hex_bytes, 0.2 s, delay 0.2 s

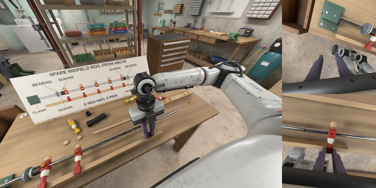R 37 431 202, 11 98 -17, 91 -2 42, 21. L -450 385 -106, 10 99 -9, 61 1 80, 42. Base. Head -25 42. Camera 1350, 0 67 74, 100 0 0

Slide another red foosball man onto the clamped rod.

7F65927F8800800800FF7800800800800800800AC3800800800800800
